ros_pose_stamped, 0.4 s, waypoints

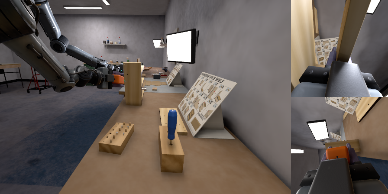R 439 12 1103, 83 52 -19, -9 -21 -97, 46. L 612 368 1118, 93 -37 2, -7 -12 99, 22. Base. Camera 333 -717 1227, 30 91 -28, 95 -31 2
right_pose: {position: {x: 0.4388, y: 0.0118, z: 1.1029}, orientation: {x: -0.697, y: 0.328, z: -0.346, w: 0.536}}
right_gripper: {position: 0.0460}
left_pose: {position: {x: 0.6119, y: 0.3683, z: 1.1177}, orientation: {x: 0.604, y: 0.353, z: 0.441, w: 0.563}}
left_gripper: {position: 0.0220}
base: {forward: 0.0000, left: 0.0000, turn_left: 0.000}

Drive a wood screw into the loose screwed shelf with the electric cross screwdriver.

right_pose: {position: {x: 0.4643, y: 0.0731, z: 1.1012}, orientation: {x: -0.625, y: 0.336, z: -0.342, w: 0.616}}
right_gripper: {position: 0.0360}
left_pose: {position: {x: 0.6244, y: 0.3984, z: 1.1042}, orientation: {x: 0.581, y: 0.390, z: 0.406, w: 0.587}}
left_gripper: {position: 0.0000}
base: {forward: -0.0001, left: 0.0000, turn_left: 0.000}
